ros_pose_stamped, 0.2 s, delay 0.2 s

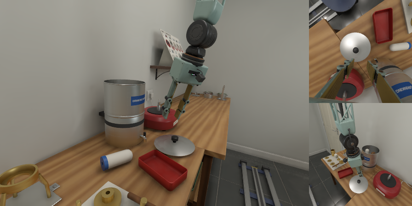R 630 -134 163, 28 -7 -96, 62 77 12, 54. Camera 414 471 372, 44 -86 -25, -88 -47 6
pose: {position: {x: 0.6299, y: -0.1339, z: 0.1633}, orientation: {x: 0.335, y: 0.931, z: 0.015, w: 0.144}}
gripper: {position: 0.0544}

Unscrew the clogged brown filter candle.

pose: {position: {x: 0.6539, y: -0.1309, z: 0.2144}, orientation: {x: 0.530, y: 0.840, z: 0.042, w: 0.112}}
